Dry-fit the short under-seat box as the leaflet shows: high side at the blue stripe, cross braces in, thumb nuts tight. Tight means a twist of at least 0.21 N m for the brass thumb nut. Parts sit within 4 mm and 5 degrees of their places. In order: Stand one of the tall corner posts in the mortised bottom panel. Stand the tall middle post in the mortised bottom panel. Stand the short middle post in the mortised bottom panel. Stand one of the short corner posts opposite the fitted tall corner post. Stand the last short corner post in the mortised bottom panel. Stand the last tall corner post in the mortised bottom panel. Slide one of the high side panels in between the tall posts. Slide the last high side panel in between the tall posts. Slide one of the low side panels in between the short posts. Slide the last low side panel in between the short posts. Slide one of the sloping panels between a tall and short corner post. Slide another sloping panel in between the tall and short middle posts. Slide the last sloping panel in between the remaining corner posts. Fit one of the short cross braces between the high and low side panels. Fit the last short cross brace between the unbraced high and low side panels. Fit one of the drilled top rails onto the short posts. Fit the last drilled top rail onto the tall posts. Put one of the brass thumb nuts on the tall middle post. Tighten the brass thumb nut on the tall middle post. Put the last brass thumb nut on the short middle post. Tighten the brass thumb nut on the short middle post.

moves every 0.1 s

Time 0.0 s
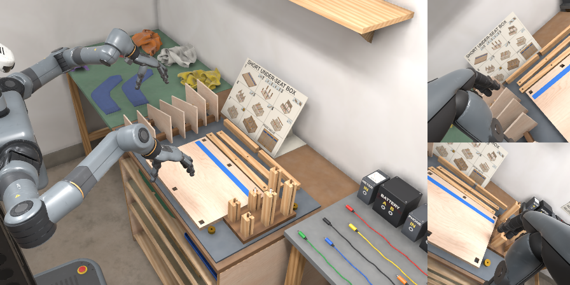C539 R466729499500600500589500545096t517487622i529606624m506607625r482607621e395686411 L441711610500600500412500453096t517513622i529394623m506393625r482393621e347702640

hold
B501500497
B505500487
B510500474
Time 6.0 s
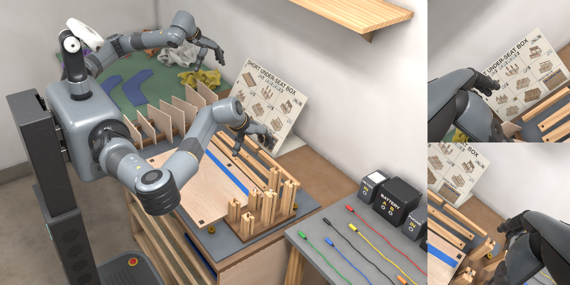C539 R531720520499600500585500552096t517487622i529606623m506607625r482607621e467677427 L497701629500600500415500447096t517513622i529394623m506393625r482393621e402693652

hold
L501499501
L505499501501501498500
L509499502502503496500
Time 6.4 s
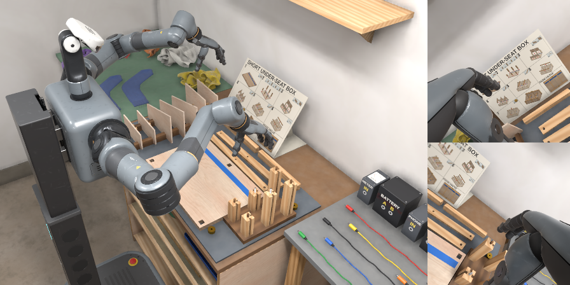C539 R531720520500600500585500552096t517487622i529606623m506607625r482607621e467677427 L499701630501600501415502448096t517513622i529394623m506393625r482393621e402693652

L512498503503504494500
L516496505504505493500
L520495506505506491500
L523493507507508489500e500501500
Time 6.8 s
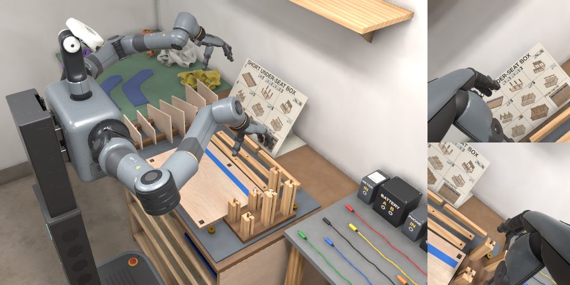C539 R531720520500600500585500552096t517487622i529606623m506607625r482607621e467677427 L507699632513599507412515456096t517513622i529394623m506393625r482393621e403694651

L526491507509510488500e500501500
L527490507512511486500e501502500
L528489506514512485500e500504500
L529486506517514485500e499503500
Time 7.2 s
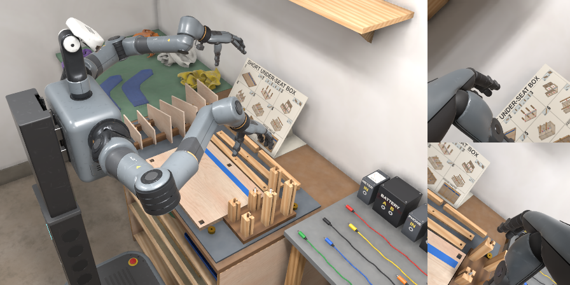C539 R531720520500600500585500552096t517487622i529606623m506607625r482607621e467677427 L519694635535591521411539476096t517513622i529394623m506393625r482393621e403695651

L529485504520515485500e501506499
L528485501523516484500e502506499
L526485497526518484500e499505500
L523487492529520485500e499505500
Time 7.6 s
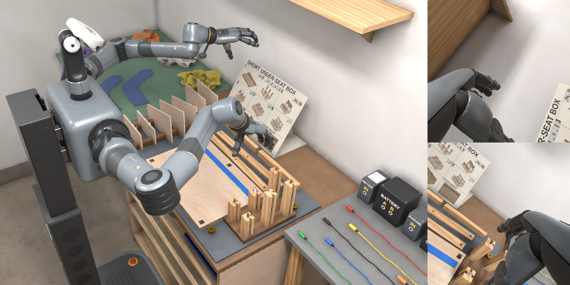C539 R531720520500600500585500552096t517487622i529606623m506607625r482607621e467677427 L532687636560570538421559516096t517513622i529394623m506393625r482393621e404696651

L520489487533521485500e502507499
L516492481537522486500e501507499
L511495475542523487500e499504500
L506497470549525487500
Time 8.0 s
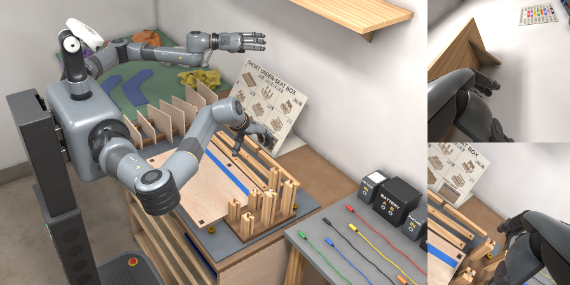C539 R531720520499600500585500552096t517487622i529606623m506607625r482607621e467677427 L539682627585530543447546572096t517513622i529394623m506393625r482393621e404698651

L499500466556525486500
L491503464563525485500
L484508464570526484500
L479511468575526482500
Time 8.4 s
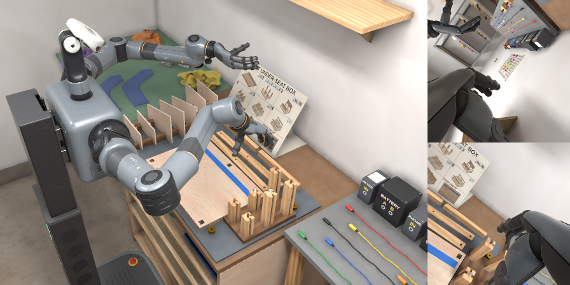C539 R531720520499600500585500552096t517487622i529606623m506607625r482607621e467677427 L535682610597479510483466592096t517513622i529394623m506393625r482393621e402696652

L476517475576525482500e491485504
L474522484574525483500e489484504
L474528495572525485500e488485504
L474531505569525488500
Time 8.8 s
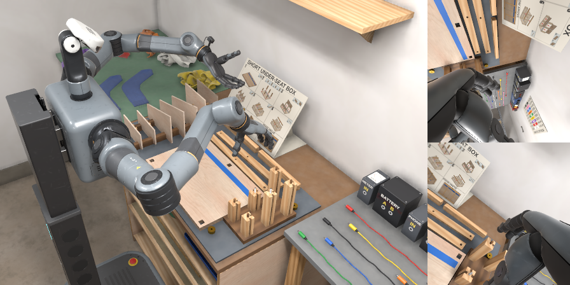C539 R531720520500600500585500552096t517487622i529606623m506607625r482607621e467677427 L524693602582479447486402517096t517513622i529394623m506393625r482393621e397690653

L474534516566525492500
L473536525561525496500e487485502
L473534534557524500500e489487501
L473531543554522505500e488487501
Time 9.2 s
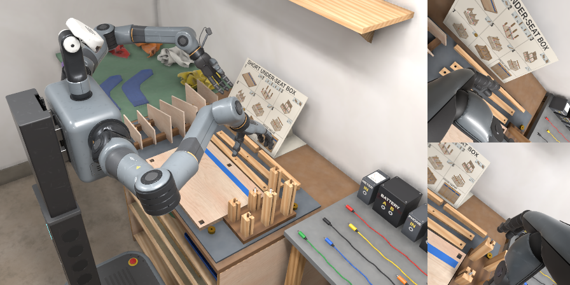C539 R531720520500600500585500552096t517487622i529606623m506607625r482607621e467677427 L511710614557536427473424441096t517513622i529394623m506393625r482393621e392683654

L473526549550520508500e490487500
L473520552545518511500e490489500
L472515552540515513500e490490500
L473508551535513513500e491492500
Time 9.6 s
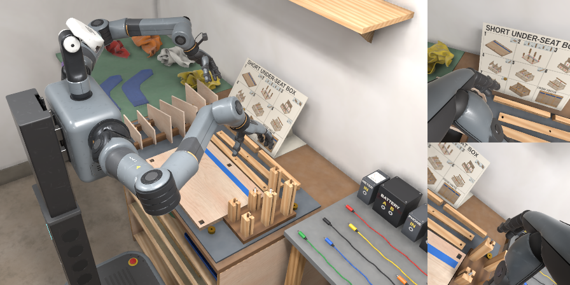C539 R531720520500600500585500552096t517487622i529606623m506607625r482607621e467677427 L498720637531584455462467413096t517513622i529394623m506393625r482393621e387679655

L474504548531511514500
L475500544527508514500
L477497539523506513500
L481496531518504511500e495498500
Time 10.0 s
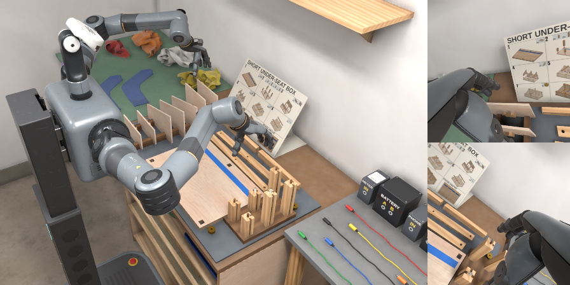C539 R531720520500600500585500552096t517487622i529606623m506607625r482607621e467677427 L487720657510599487456493411096t517513622i529394623m506393625r482393621e383675654

L484495524514503509500
L488496518510502507500
L492497512506501505500
L496499506503500503500
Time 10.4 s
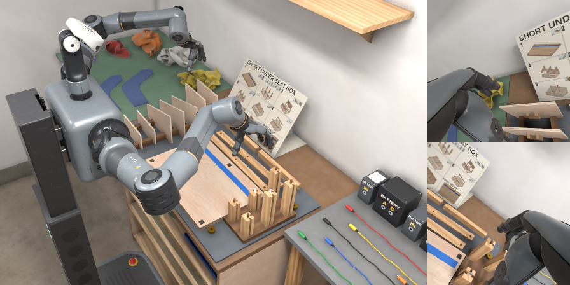C539 R531720520500600500585500552096t517487622i529606623m506607625r482607621e467677427 L482719665500600500454500411096t517513622i529394623m506393625r482393621e382674654

hold
hold
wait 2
Rr500499500
Rr502482501
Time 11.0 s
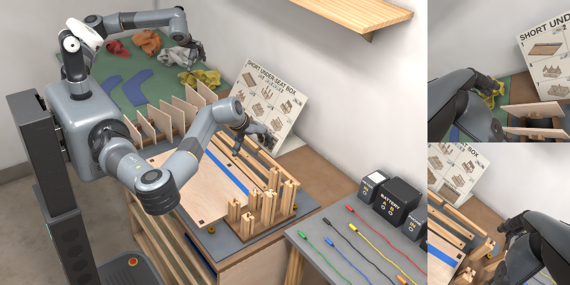C539 R531720520500600500585500552096t517487622i529606623m506607625r482606621e467677427 L482719665500600500454500411096t517513622i529394623m506393625r482393621e382674654

Rr504452490
Rr505437462
Rr503454450
hold
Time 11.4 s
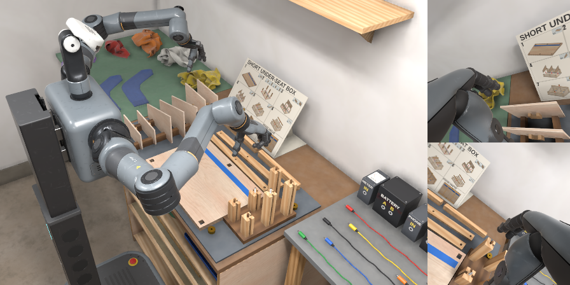C539 R531720520500600500585500552096t517487622i529606623m506607625r487541581e467677427 L482719665500600500454500411096t517513622i529394623m506393625r482393621e382674654

Rr500497479
Rr500500492
Rr500500495
hold
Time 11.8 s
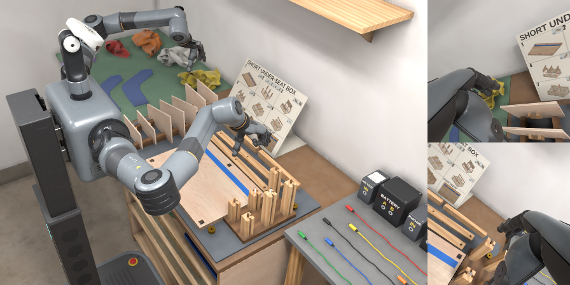C539 R531720520500600500585500552096t517487622i529606623m506607625r487541567e467677427 L482719665500600500454500411096t517513622i529394623m506393625r482393621e382674654

Re502507499
Re504512499
Re504512499
Re504513499
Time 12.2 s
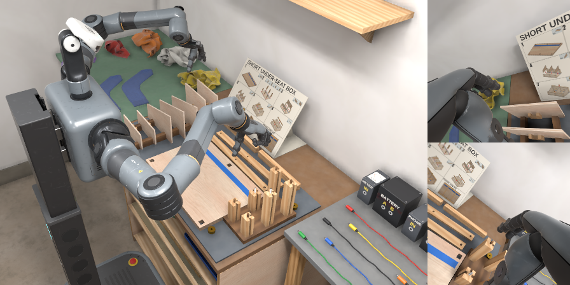C539 R531720520499600500585500552096t517487622i529606623m506607625r487541567e468681427 L482719665500600500454500411096t517513622i529394623m506393625r482393621e382674654

R500500499e504514500
Re504515500
Re505518500
R501500500500499500500t500505502i499495501m500494500e505515501 L501500500500501500500
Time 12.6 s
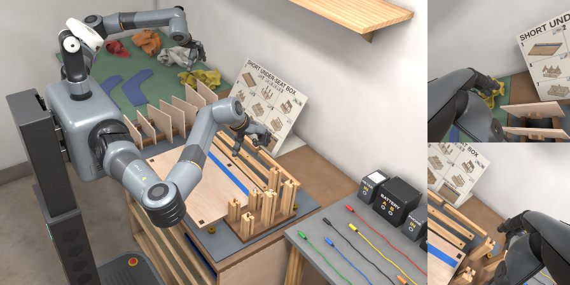C539 R531720520499600500585500553096t517487622i529606624m506607625r487541567e470687427 L482719665500600500454500411096t517513622i529394623m506393625r482393621e382674654

R502501501500496500500t500511502i499489501m500489500 L502501501500503500500
R505503502500492500500t500511502i499489501m500488500 L505503503500507500500
R508505503500487500500t500510500i499488500m500488500e503505501 L509504506500511500500
R512508504500480500500t500510500i499488500m500488500 L513506509500515500500
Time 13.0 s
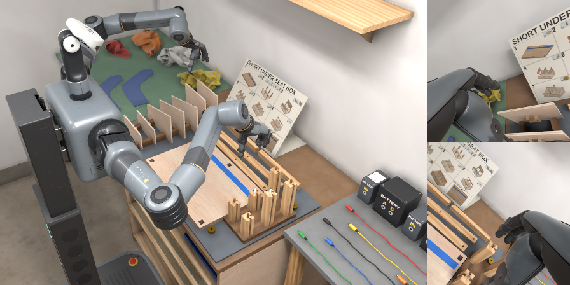C539 R533722521499600500576501565076t517500624i528591625m506592625r487541567e471690427 L485720666500600501443500418096t517513622i529394623m506393625r482393621e382675654

R516511505500474500500t500510500i499489500m500488500 L518508511500519500500
R518513506500471500500t500512500i499489500m500488500 L519509512500521500500
R519513506501470500500t500511500i500495500m500495500e515494512 L518509512500521499500
R520512505501469499500t500503500i500495500m500495500e523518516 L516508511499519499500
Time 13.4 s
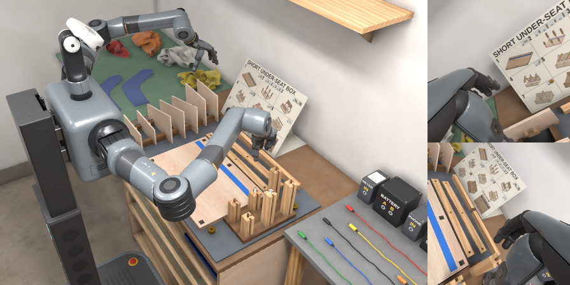C539 R541727523499600500541501591051t517513624i527580625m506581625r487541567e476687431 L493724671500600501421500439096t517513622i529394623m506393625r482393621e384679655

R521513506501466499500t500502500i500498500 L514507510500517500500
R522516507500463500500t500499500i500499500m500499500 L513505508500514499500
R523517508500462500500t500507499i500497499m500497499r500500499 L509505505500510499500
R522516509500462499500t500502500i500499500m500499500r500499500 L505503503500506500500
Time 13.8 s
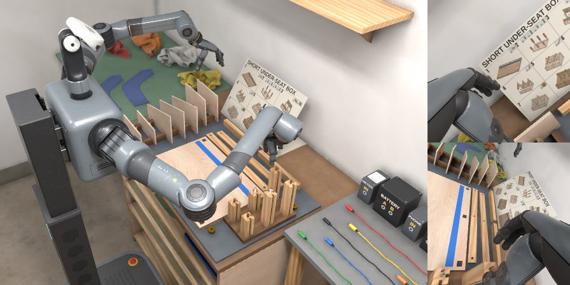C539 R551734527499600500487499599046t517515624i526577624m506578624r487541566e490703445 L498726674500600501411500455096t517513622i529394623m506393625r482393621e388683655

R519517508500465499500t500503500i500498500m500498500
R516518506500470499500t500499500i500501500m500501500e522507541
R512521504500479499500i500501500e514502529 L499499500
R507521501500488499500m500501500r500501500
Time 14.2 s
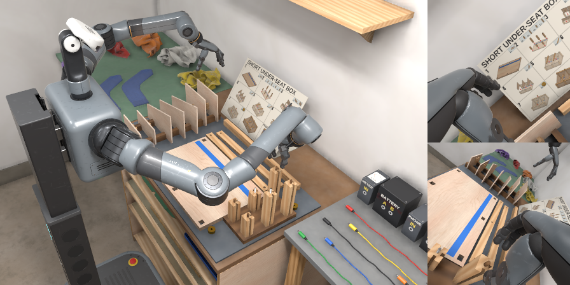C539 R557743530499600501450499587046t517516624i526577625m506578624r487540567e499707462 L498726675500600501410500456096t517513622i529394623m506393625r482393621e388684655

R503517500
R501511499
R500505499
hold
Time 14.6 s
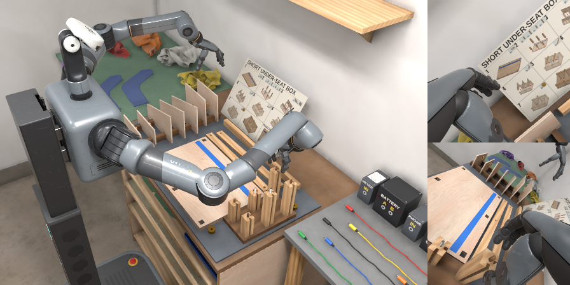C539 R557747529500600501448499585046t517515623i526578625m506578624r487541567e500709464 L498726675500600501410500456096t517513622i529394623m506393625r482393621e388683655

hold
hold
R500503500500499500500
R500507501
R500514503499499500500
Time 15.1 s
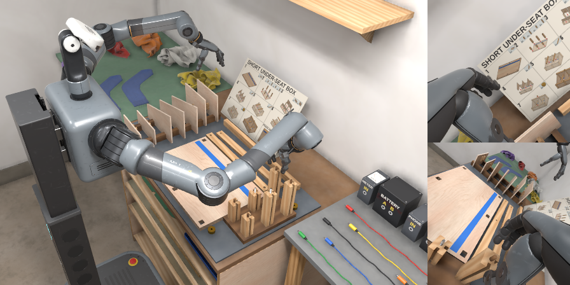C539 R557748529500600501447499585046t517515623i526578625m506578624r487541567e500710464 L498726675500600501410500456096t517513622i529394623m506393625r482393621e388683655

R500520503
R500523502
R500521501
R499516500
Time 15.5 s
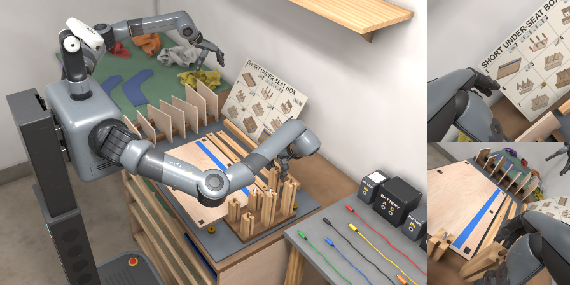C539 R557757530499600500447500585046t517515623i526578625m506578624r487541567e499713465 L498726675500600500410500456096t517513622i529394623m506393625r482393621e388683655

R499510500
hold
R500501500
hold
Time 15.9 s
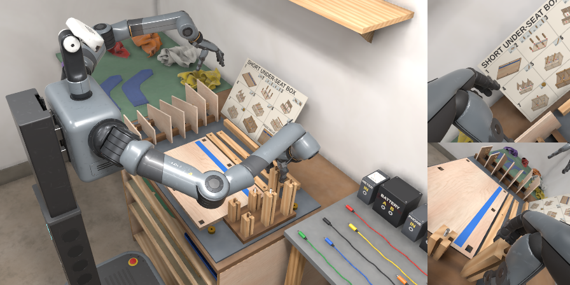C539 R557760530500600500447500585046t517515623i526578625m506578624r487541567e499714466 L498726675500600500410500456096t517513622i529394623m506393625r482393621e388683655

hold
Rt500503500i500497500m500497500
Rt500505500i500495500m500495500
Rt500505500
Rt500504500i500495500m500495500
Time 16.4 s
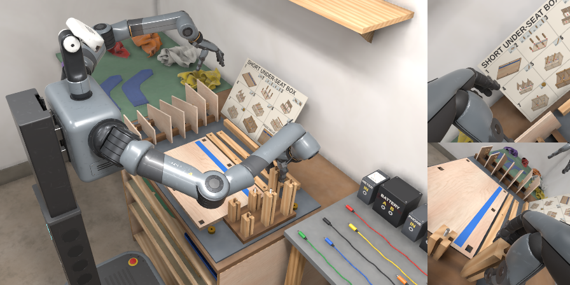C539 R557760530500600500447500585037t517520624i526573625m506574624r487541567e499714466 L498726675500600501410500456096t517513622i529394623m506393625r482393621e388683655

Rt500504500i500495500m500495500
Rt500504500i500495500m500495500
Rt500504500i500495500m500495500
Rt500504500i500495500m500495500
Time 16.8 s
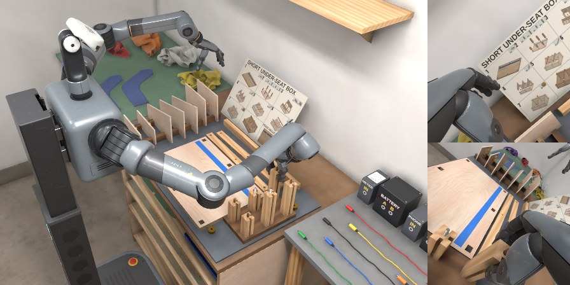C539 R557760530500600500447500585030t517523624i525568625m506568625r487541567e499714466 L498726675500600501410500456096t517513622i529394623m506393625r482393621e388683655

Rt500505499i500498499m500498499
Rt501518495i499492497m500493497r500500498
Rt503530490i499487496m500488495r500500497
Rt504533488i499484495m500485494
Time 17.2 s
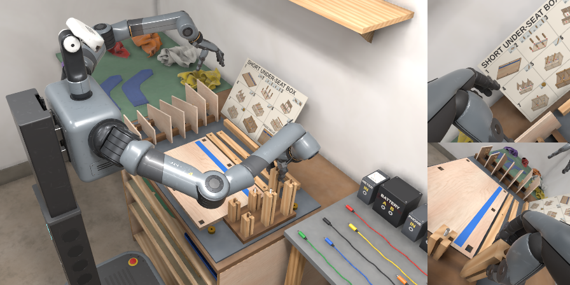C539 R557760530500600500447500585026t517526623i525568624m506568624r487541565e499714466 L498726675500600501410500456096t517513622i529394623m506393625r482393621e388683655

Ri499483495m500484493r500500497
Rr500500497
R499499500m500484494
R499496500r500500497
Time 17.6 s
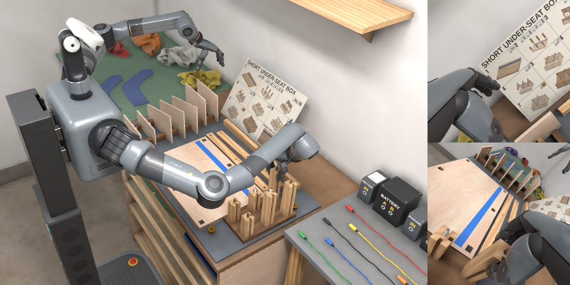C539 R557760530500600500447500585025t517526623i525567624m506568624r487541561e499714466 L498726675500600501410500456096t517513622i529394623m506393625r482393621e388683655

R500492500
R500484500
R498478502500501500500r500501497
R491477513500506500500
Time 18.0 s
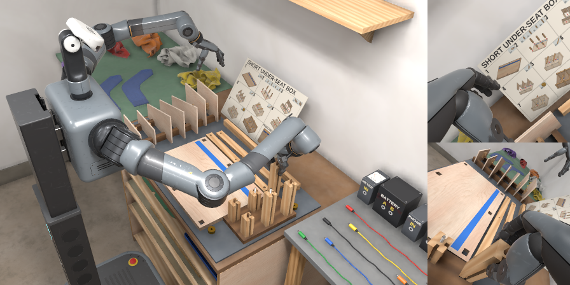C539 R557753531500600500449500586025t517526623i525567624m506567624r487541558e499712465 L498726675500600501410500456096t517513622i529394623m506393625r482393621e388683655

R482481524500512501500
R475488533500517501500e494500486
R471493539500519500500r500501499e494500487
R469497542500520500500
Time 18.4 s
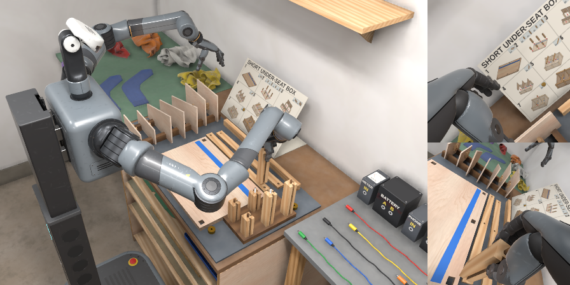C539 R546748546499600499472501596025t517526623i525567624m506567624r487542557e497712460 L498726675500600500410500456096t517513622i529394623m506393625r482393621e388683655

R467498544501522500500
R467499544501522500500
R467498544501522500500
R467498545501522500500
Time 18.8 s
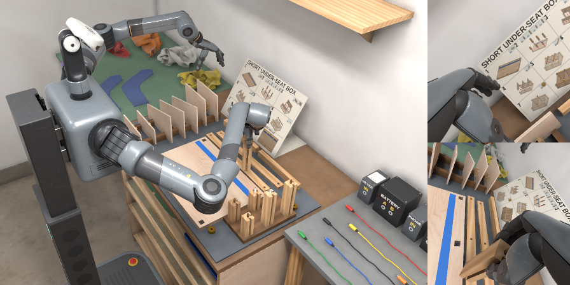C539 R532747565499600499504501600025t517526623i525567624m506567624r486543556e497714461 L498726675500600501410500456096t517513622i529394623m506393625r482393621e388683655

R467498545500522500500
R467499545500522500500
R468499544501522500500
R468498544501522500500
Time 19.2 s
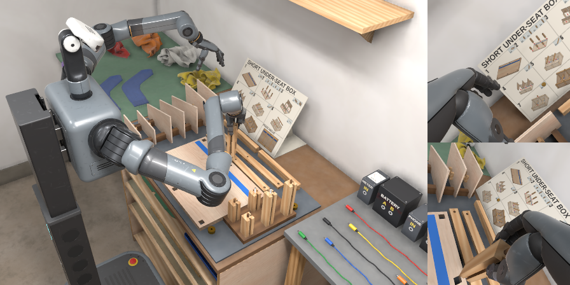C539 R518747584498600500536501593025t517526623i525567624m506567624r486543556e500718472 L498726675500600501410500455096t517513622i529394623m506393625r482393621e388683655

R467498545500522500500
R467498545500522499500
R468499544500522499500
R468499544500522500500
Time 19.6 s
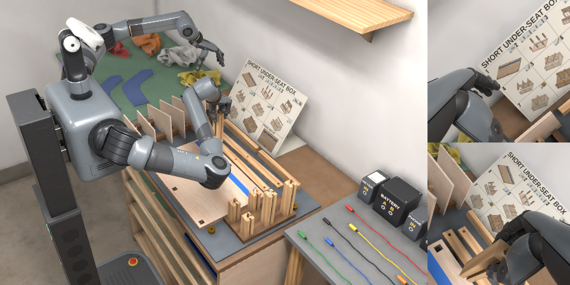C539 R504746604499600499565501576025t517526623i525567624m506567624r486543556e500723494 L498726675500600501410500455096t517513622i529394623m506393625r482393621e388683655

R469499543500521500500
R471502538500519499500
R475505532500516499500e486497544
R483512522500511500500e489499528
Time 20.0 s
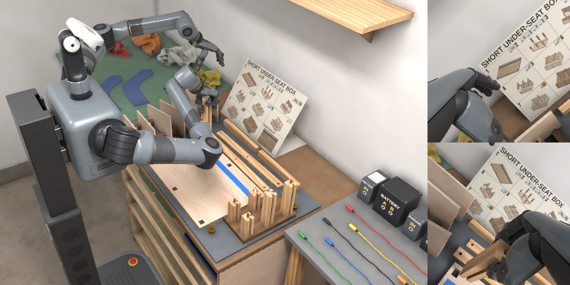C539 R493747620499600499582501557025t517526623i525567624m506567624r486543556e495723518 L498726675500600500410500455096t517513622i529394623m506393625r482393621e388684655

R491516512501506500500
R497515504
R500510500500501500500
R500505499500500500500
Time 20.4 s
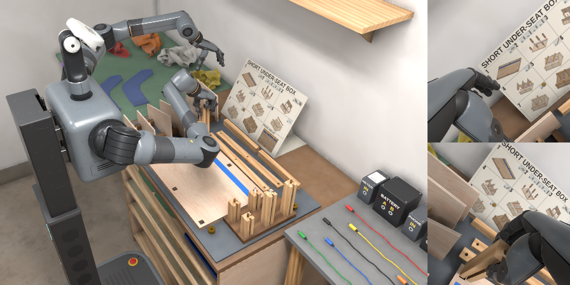C539 R492753621499600500585501553025t517526623i525567624m506567624r486543556e492724521 L498726674500600501410500456096t517513622i529394623m506393625r482393621e388684655

hold
hold
hold
R500502500
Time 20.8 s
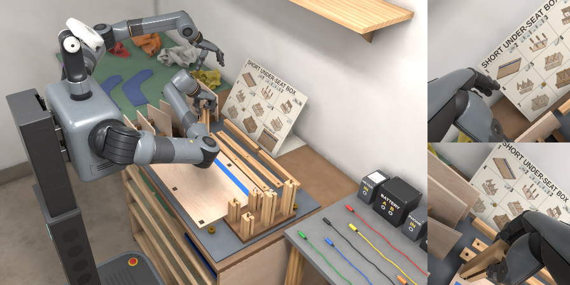C539 R491753621499600500584501554025t517526623i525567624m506567624r486543556e492725521 L498726675500600500410500456096t517513622i529394623m506393625r482393621e388684655

R499504500499501500500
R499505500
R499505501
R499505500
